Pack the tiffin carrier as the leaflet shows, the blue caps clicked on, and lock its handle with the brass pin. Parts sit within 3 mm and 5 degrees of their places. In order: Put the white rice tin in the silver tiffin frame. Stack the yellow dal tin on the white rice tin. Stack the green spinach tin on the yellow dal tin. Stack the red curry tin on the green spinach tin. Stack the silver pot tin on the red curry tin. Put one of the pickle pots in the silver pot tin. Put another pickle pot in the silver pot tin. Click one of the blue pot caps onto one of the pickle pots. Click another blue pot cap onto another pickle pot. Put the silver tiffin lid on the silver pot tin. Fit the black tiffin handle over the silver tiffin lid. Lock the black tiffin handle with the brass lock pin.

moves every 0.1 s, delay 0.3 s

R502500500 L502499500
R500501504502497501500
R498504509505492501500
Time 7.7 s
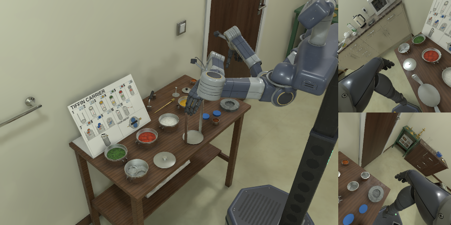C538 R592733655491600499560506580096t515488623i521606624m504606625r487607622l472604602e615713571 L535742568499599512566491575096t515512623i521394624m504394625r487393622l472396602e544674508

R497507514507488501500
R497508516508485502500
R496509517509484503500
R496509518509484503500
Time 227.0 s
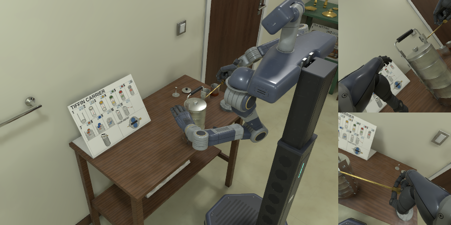C538 R578754632480596480429500570003t518534605i520559608m507545562r490543556l478542551e677693659 L520761558476574562528567431096t515528614i521379615m504378616r487378612l472382591e604755537

R500499498
hold
R501499499
R503499502e503494498
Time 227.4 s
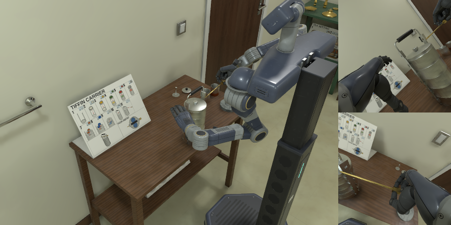C538 R578754631480596480429500570003t517534605i518559608m507545562r490543556l478542551e676693659 L520761558476574562528567431096t515528614i521379615m504378616r487378612l472382591e604755537

R506500505
R507500506
R507499505
hold
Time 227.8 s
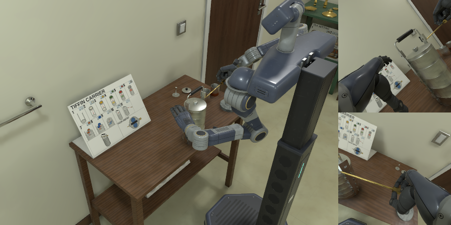C538 R579754633480596480429500570003t517534605i518559608m507545562r490543556l478542551e678692659 L520761558476574562528567431096t515528614i521379615m504378616r487378612l472382591e604755537

R501499500
hold
hold
R500499499499501501500
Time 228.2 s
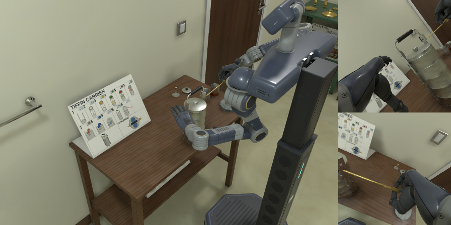C538 R580754634480596479429500570003t518534605i518559608m507545562r490543556l478542551e681690657 L520761558475574562528567431096t515528614i521379615m504378616r487378612l472382591e604755537

R500500499497502502500
R499500499497503503500
R499499499497502503500
Rt501507497i502490494
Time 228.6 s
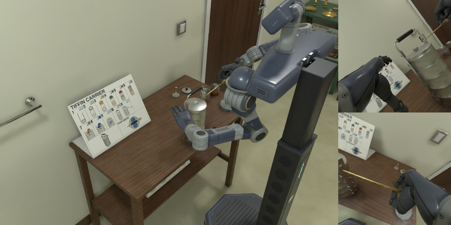C538 R580754635478595478430501571003t518534605i518559608m507545562r490543556l478542551e682691656 L520761558476574562528567431096t515528614i521379615m504378616r487378612l472382591e604755537

hold
hold
R498499496
R496499494500501500500
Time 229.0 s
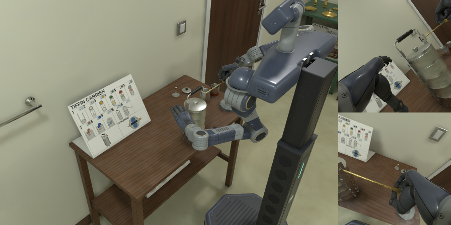C538 R580754635475594476431501572003t518534606i518559607m507545562r490543556l478542551e683693656 L520761558476574562528567431096t515528614i521379615m504378616r487378612l472382591e604755537

R495499493
R495499493
R496499494
R496499493
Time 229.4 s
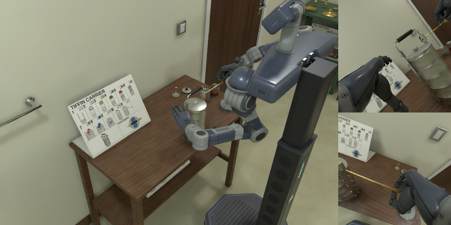C538 R578754633475594476432501573003t518534606i518559607m507545562r490543556l478542551e681695657 L520761558475574562528567431096t515528614i521379615m504378616r487378612l472382591e604755537

hold
hold
hold
hold
